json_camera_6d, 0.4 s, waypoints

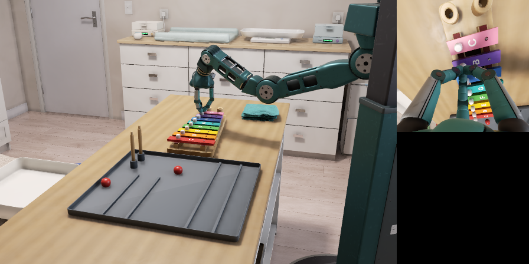R 14 -99 1676, 0 94 35, 50 30 -81, 0, tips 0 -6 153, 6 3 151, -6 3 153. Base. Camera 1366, 0 -93 -35
{"arm": {"position": [0.014, -0.099, 1.676], "rotation": [0.865, -0.174, 0.471, 0.502, 0.304, -0.810], "gripper": 0.000, "thumb": [0.000, -0.006, 0.153], "index": [0.006, 0.003, 0.151], "middle": [-0.006, 0.003, 0.153]}, "base": [0.000, 0.000, 0.000]}

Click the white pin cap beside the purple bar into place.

{"arm": {"position": [0.014, -0.074, 1.685], "rotation": [0.865, -0.176, 0.470, 0.502, 0.301, -0.811], "gripper": 0.000, "thumb": [0.000, 0.002, 0.149], "index": [0.000, 0.000, 0.148], "middle": [0.004, -0.002, 0.147]}, "base": [0.000, 0.000, 0.000]}
